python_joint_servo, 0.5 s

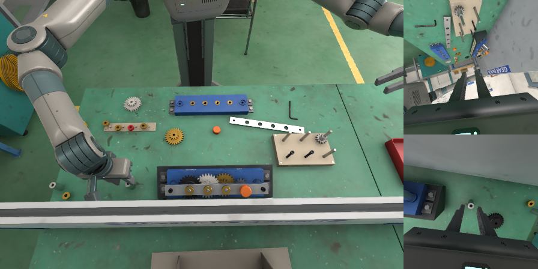R joints 86 39 -90 66 -92 86 -144, 741 -361 87, 0 0 -100, -16 -99 0, 37. L joints 63 51 -24 51 -59 109 -86, 661 443 300, 7 -93 -35, 98 1 18, 25. Torso joints 735. Base. Camera 933 -125 736, -44 7 -90, 18 98 -1
right.servo_j([1.492, 0.683, -1.567, 1.152, -1.610, 1.504, -2.509])
right.gripper.move(0.037)
left.servo_j([1.104, 0.885, -0.422, 0.892, -1.029, 1.895, -1.509])
left.gripper.move(0.025)
torso.move(0.735)
base.move(0.000, 0.000, 0.000)

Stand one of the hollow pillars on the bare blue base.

right.servo_j([1.492, 0.684, -1.567, 1.153, -1.610, 1.504, -2.509])
left.servo_j([1.366, 0.909, -0.949, 1.172, -1.289, 1.870, -2.027])
